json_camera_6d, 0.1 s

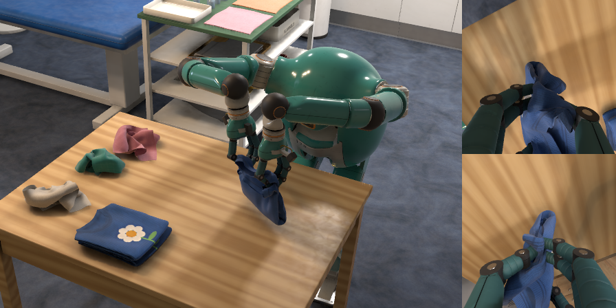R 42 26 1861, 13 89 43, 80 -36 49, 0, tips 0 -9 142, 12 8 144, -12 10 145. L 111 79 1785, -1 85 52, -80 31 -51, 4, tips 0 10 142, 12 -12 144, -12 -11 144. Base. Camera 1978, 2 -84 -55
{"right": {"position": [0.042, 0.026, 1.861], "rotation": [-0.588, -0.281, 0.759, 0.798, -0.356, 0.487], "gripper": 0.000, "thumb": [0.000, -0.009, 0.142], "index": [0.012, 0.008, 0.144], "middle": [-0.012, 0.010, 0.145]}, "left": {"position": [0.111, 0.079, 1.785], "rotation": [0.599, 0.421, -0.681, -0.801, 0.309, -0.513], "gripper": 0.004, "thumb": [0.000, 0.010, 0.142], "index": [0.012, -0.012, 0.144], "middle": [-0.012, -0.011, 0.144]}, "base": [0.000, 0.000, 0.000]}

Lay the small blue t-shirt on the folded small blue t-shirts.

{"right": {"position": [0.045, 0.019, 1.864], "rotation": [-0.472, -0.297, 0.830, 0.871, -0.307, 0.385], "gripper": 0.000, "thumb": [0.000, 0.012, 0.130], "index": [0.012, -0.008, 0.136], "middle": [-0.012, -0.009, 0.136]}, "left": {"position": [0.100, 0.076, 1.779], "rotation": [0.482, 0.448, -0.753, -0.876, 0.222, -0.428], "gripper": 0.000, "thumb": [0.000, -0.011, 0.130], "index": [0.012, 0.006, 0.136], "middle": [-0.012, 0.006, 0.136]}, "base": [0.000, 0.000, 0.000]}
